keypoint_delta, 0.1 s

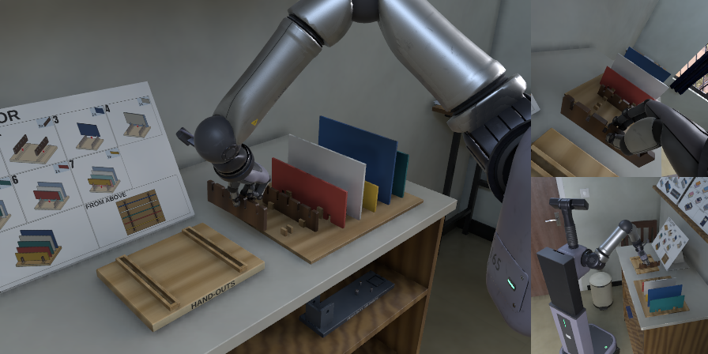R -46 421 769, -23 94 24, 75 2 66, 3, tips 13 31 104, 20 46 106, 6 47 105, -8 35 48. Base. Camera 524, 0 44 90, 100 0 0

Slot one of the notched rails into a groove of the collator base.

R455486458499500495492501490t502518492i497489496m499491496r500500500 B500500500
